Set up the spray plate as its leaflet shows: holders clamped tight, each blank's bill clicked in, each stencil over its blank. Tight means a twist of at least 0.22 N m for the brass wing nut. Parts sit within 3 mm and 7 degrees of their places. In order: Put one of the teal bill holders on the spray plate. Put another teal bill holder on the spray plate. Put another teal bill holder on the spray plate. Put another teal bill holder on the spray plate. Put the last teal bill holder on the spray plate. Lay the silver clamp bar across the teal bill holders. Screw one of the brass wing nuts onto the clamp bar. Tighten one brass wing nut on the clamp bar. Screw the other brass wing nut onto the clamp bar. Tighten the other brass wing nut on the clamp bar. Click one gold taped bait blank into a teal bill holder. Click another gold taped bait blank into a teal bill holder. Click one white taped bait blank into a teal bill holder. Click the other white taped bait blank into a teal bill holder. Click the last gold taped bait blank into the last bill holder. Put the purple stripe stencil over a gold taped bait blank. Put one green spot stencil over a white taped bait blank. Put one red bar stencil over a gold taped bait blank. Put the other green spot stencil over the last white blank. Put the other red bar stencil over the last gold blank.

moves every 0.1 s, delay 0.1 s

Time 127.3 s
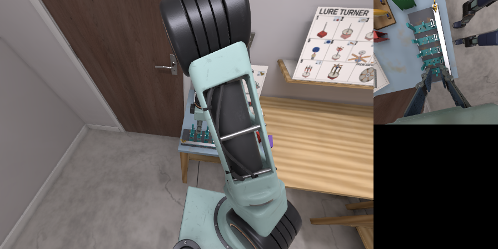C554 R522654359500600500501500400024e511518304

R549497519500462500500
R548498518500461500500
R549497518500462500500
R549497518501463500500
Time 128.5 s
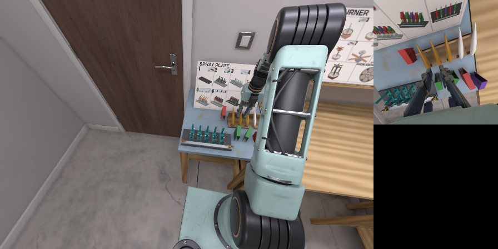C554 R582655381499600499599500489024e553530321

R502507502
hold
hold
hold
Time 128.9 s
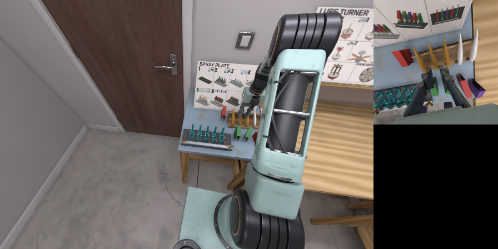C554 R583658382500600500600500492024e553531321

R501509500
R501518500500501500500
R500525500
R500527500
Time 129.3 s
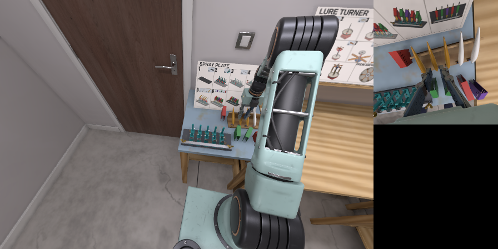C554 R583663382500600500600500491024e554535324

R500520500
R500511500
hold
R500501500
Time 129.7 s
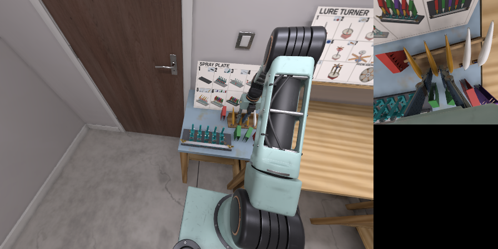C554 R583670382500600500600500491024e555538326

hold
R500500500500500500476
hold
hold
hold
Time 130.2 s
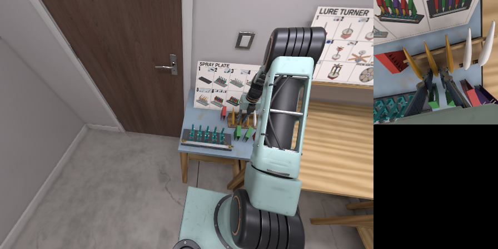C554 R583671382500600500600500491013e555538326

hold
hold
hold
hold
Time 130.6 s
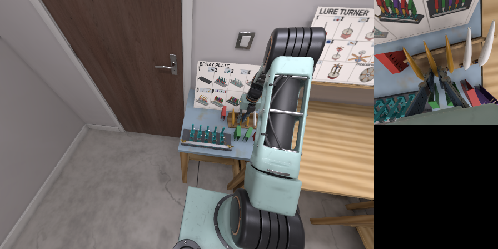C554 R583671382500600500600500491013e555538326

R500494500
R500488500
R500481500
R499476499
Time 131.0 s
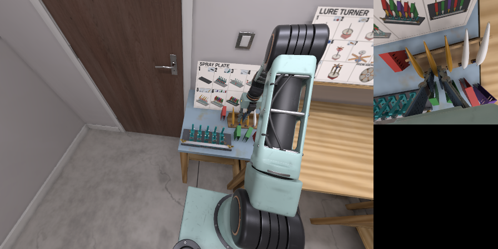C554 R583666382501600500600500491013e554536324

R495470497
R490468494
R480473490500501500500
R471481485
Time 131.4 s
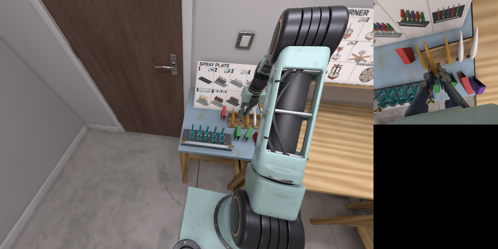C554 R579653379500600501600500491013e550526318

R463488480499501500500
R458493477499501500500
R455496476499501500500
R455498476499502500500
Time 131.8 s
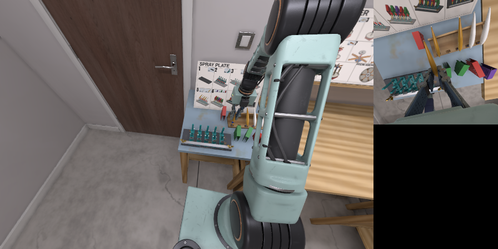C554 R561649370501600501599499489013e540518310

R456498476
R456499476500501501500
R456501477500501501500
R458505478
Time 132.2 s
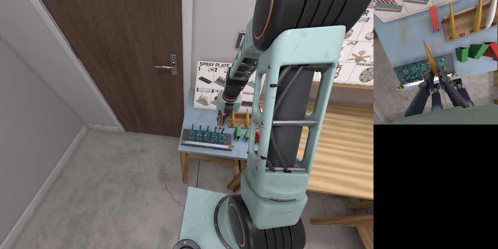C554 R541649360501600501599499487013e531512303

R466512482499501500500
R475518486
R485522492500501501500
R492521496
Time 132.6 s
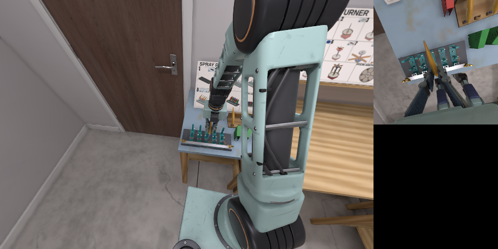C554 R529656353501600501599499485013e526514304

R498514499
R500507500
R500503500
hold
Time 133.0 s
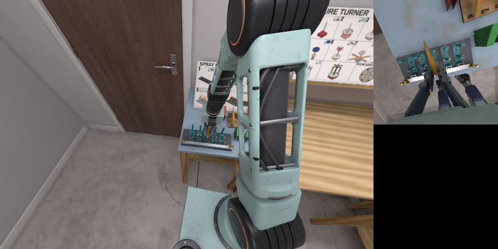C554 R529660353500600501599500485013e526516306

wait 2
R500500500
R500502500499501500500
R500504500
R500504501
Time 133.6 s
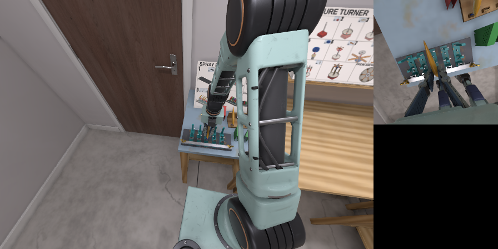C554 R529661353500600500599500484013e525517307

R500504500
R500505500
R500505500
R500504500
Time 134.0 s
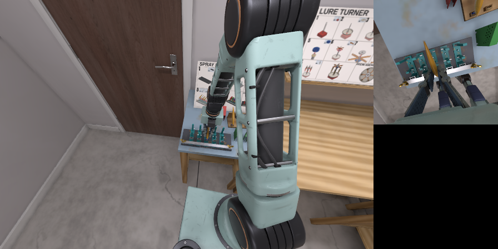C554 R529663353500600500599500484013e525518309

R500504500
R500504500
R500503500
hold
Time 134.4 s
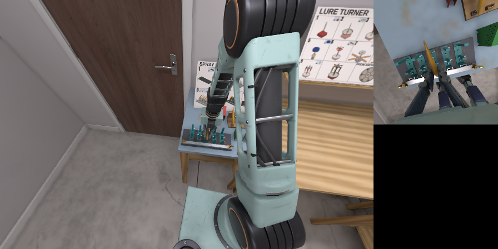C554 R529665353500600500599500484013e525518310

R500502500
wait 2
R500502500500501500514
R500501500500501500511
hold
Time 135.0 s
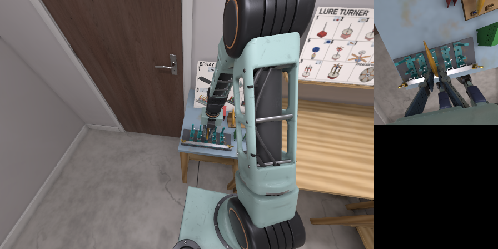C554 R529665353501600501599499484015e525518310

hold
hold
hold
hold
R500492500
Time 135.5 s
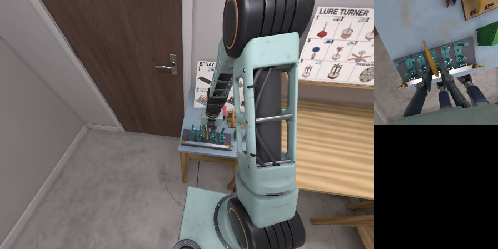C554 R529665353501600500599500484024e525518310

R500483500
R500473500
R501468500
R508471503499499500500
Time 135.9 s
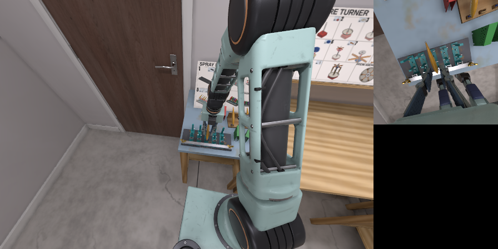C554 R529654353500600501599500484024e526513302

R518480508e506493492
R531491514500499500500e511501504
R539499518e517506512
R545503519500499500500e520510516
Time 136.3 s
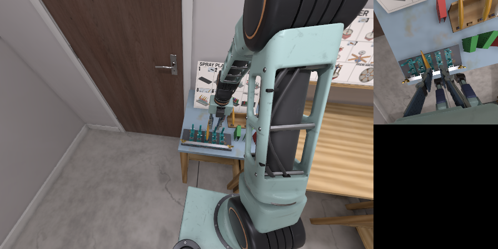C554 R539649358500600500599500485024e529511301

R545504519500498500500e520511517
R545504519500498500500
R545503520500498500500
R545503520
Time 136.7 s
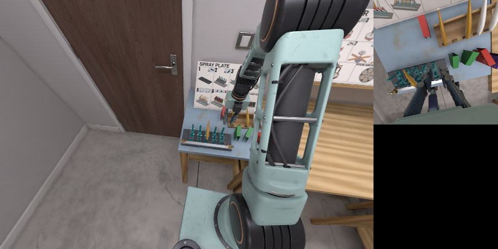C554 R561651367500600499599500488024e541517310

R545504520501498500500
R545504519
R544503519500499499500
R543504519500499499500
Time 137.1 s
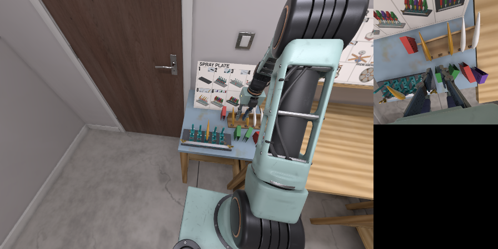C554 R581652375500600499600500490024e551525316

R540507518501499500500
R529511512501499500500
R517513507
R507510503
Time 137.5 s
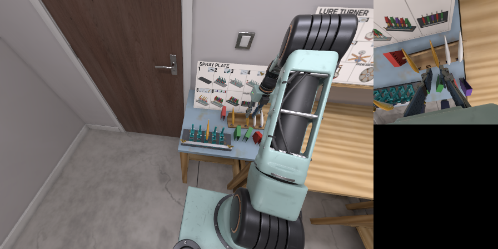C554 R594656381499600499600501492024e559533321

R502506501
hold
hold
hold
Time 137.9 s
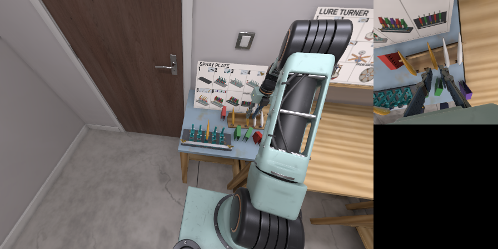C554 R594658381500600500600500491024e560534321

hold
R500509500501500499500
R499518500
R499525500
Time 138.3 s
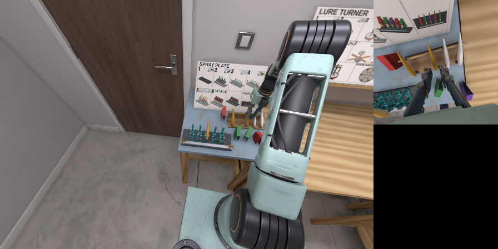C554 R594662381501600501600500491024e560535323

R500527500
R500521500
R500511500
R500504500
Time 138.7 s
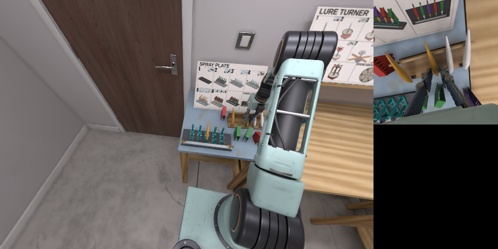C554 R594670381500600500600500492024e561540325

hold
hold
R500500499500500500476
hold
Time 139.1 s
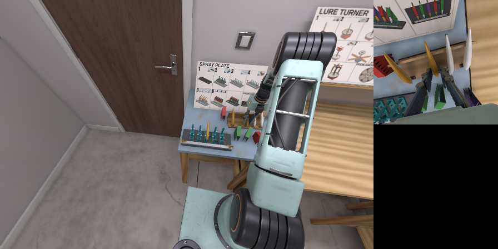C554 R594671381501600501600500492024e561540326

hold
hold
hold
hold
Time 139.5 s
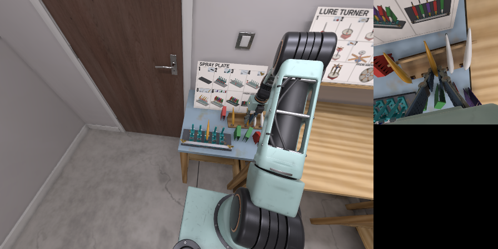C554 R594671381500600501600500492013e561540325

hold
hold
R500494500
R500488500
R500481500
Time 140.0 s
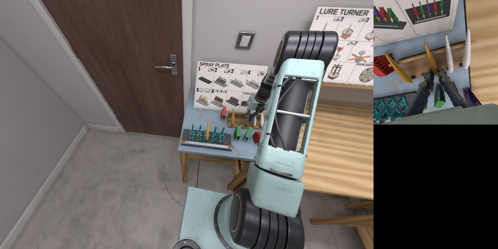C554 R594669381501600501600499491013e561540325

R500475500
R498469500
R495466498
R487470493
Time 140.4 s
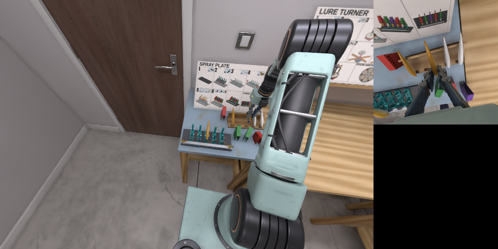C554 R593655380501600501600499492013e558531320

R479478488499501500500
R470487483
R462495480500501500500
R458500477500502500500e475483487
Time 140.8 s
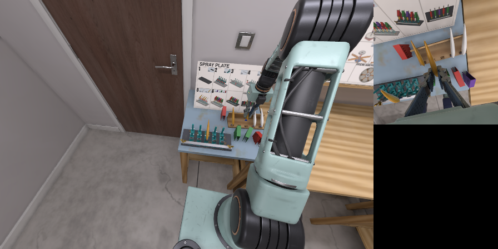C554 R583649375501600501600499490013e553524315

R457503476
R456505476499502501500
R457505476
R456505476499501500500
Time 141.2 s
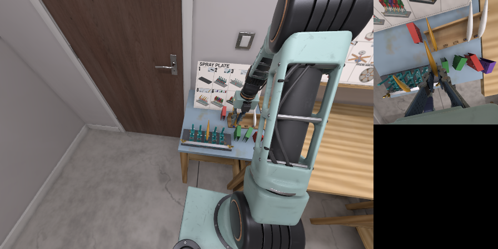C554 R561651363501600501599499487013e540516307

R457505477499501500500
R458509478
R463513480500501501500
R474517485
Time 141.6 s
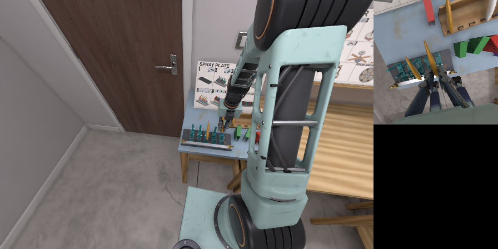C554 R543655354501600501599499486013e532513304

R486518492
R495513497499501500500
R499506499
R500502500
